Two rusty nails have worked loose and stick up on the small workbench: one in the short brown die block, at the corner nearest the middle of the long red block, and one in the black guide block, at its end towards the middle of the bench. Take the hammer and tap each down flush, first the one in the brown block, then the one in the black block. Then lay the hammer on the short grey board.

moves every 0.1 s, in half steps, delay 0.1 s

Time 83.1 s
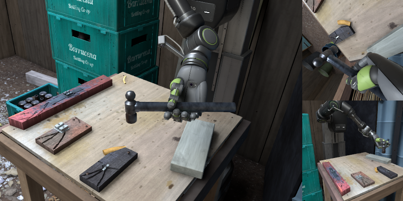C531 R519573374468486406499599485003t517540612i523565613m505554610r489557610l473562599e499503463

R471710496531504443500e466620485
R487588502514500478500e488548493
R518362505480496538500e526416512
R534304511471496551500t505526488i500487496l500498500e535386519
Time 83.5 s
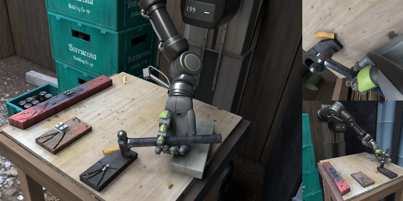C531 R515595373465503406519598496004t515538612i523563613m505554610r489557610l473564599e496516461

R520402510486500527500i500485496l499498500
R488584499514502478500
R464718490534504440500
R479630499520502466500e478570491
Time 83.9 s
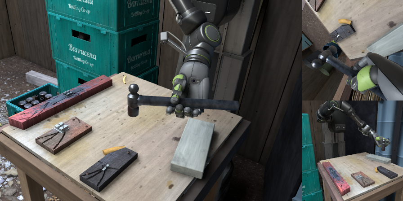C531 R519576374467489406503599487003t516540612i525563613m505554610r489557610l473563599e499505463

R513394505483498530500t503523489l500497500e524432509
R536302512472496553500t505525488i498488496l500496500e539384517
R525372510481498535500t502521490i498483494l500497500e527430514
R496548502507500488500i498483495e490528494
